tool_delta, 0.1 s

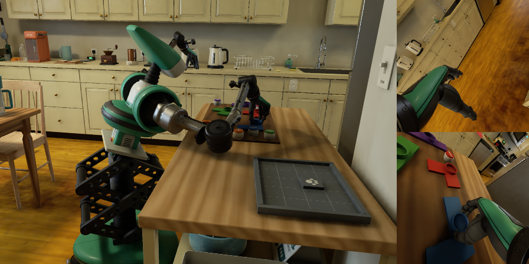R 281 390 1353, 1 100 0, 75 -1 66, 47, tips 15 16 124, 24 78 125, 6 77 125, -10 40 63, -21 39 57. L -39 227 2006, 0 100 0, -65 0 -76, 96, tips 15 12 123, 21 -106 124, 4 -106 125, -12 -107 122, -28 -104 102. Base. Camera 1284, 1 32 95, 100 -2 0

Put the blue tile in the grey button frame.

R500499491500500500485t501521496i499489498m500489497r500500498l501501498 L500500500 B500500500
